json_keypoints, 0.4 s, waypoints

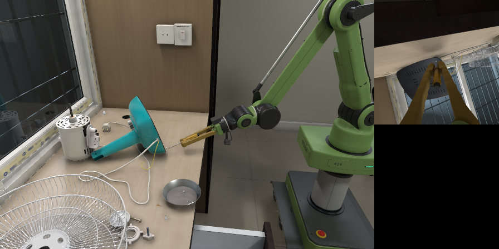R 341 -778 46, 29 -88 -36, 96 28 9, 8. Camera 1252 -644 606, -88 -12 -46, -13 99 0
{"arm": {"points": [305.9, -671.8, 89.3, 328.1, -781.9, 44.7, 354.5, -774.0, 47.1]}}

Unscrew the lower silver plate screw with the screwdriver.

{"arm": {"points": [307.8, -671.5, 91.1, 336.3, -777.1, 40.8, 350.2, -778.3, 55.0]}}
